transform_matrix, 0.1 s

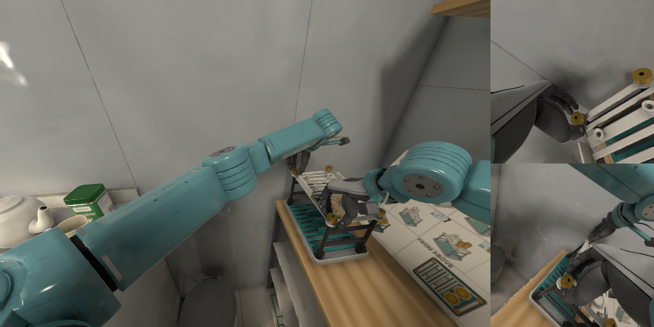R 558 28 189, 1 0 -100, 68 73 0, 33, tips 15 23 124, 24 71 126, 7 70 125. L 729 184 189, 0 0 -100, -64 -77 0, 32, tips 15 -23 124, 24 -70 125, 7 -70 126. Base. Head 34 29. Camera 186 50 508, 73 48 -49, 55 -83 0
right matrix: -0.732 0.681 0.008 0.558 0.681 0.732 -0.004 0.028 -0.009 0.003 -1.000 0.189; gripper: 0.033; thumb: 0.015 0.023 0.124; index: 0.024 0.071 0.126; middle: 0.007 0.070 0.125
left matrix: 0.766 -0.643 0.003 0.729 -0.643 -0.766 0.002 0.184 0.001 -0.003 -1.000 0.189; gripper: 0.032; thumb: 0.015 -0.023 0.124; index: 0.024 -0.070 0.125; middle: 0.007 -0.070 0.126
base: 0.000 0.000 0.000
head: 0.588 0.511

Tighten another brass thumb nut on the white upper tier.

right matrix: -0.732 0.681 0.008 0.558 0.681 0.732 -0.004 0.028 -0.009 0.002 -1.000 0.187; gripper: 0.023; thumb: 0.015 0.028 0.124; index: 0.024 0.065 0.126; middle: 0.007 0.065 0.125
left matrix: 0.766 -0.643 0.003 0.729 -0.643 -0.766 0.002 0.184 0.001 -0.003 -1.000 0.187; gripper: 0.023; thumb: 0.015 -0.028 0.124; index: 0.024 -0.066 0.125; middle: 0.007 -0.064 0.125
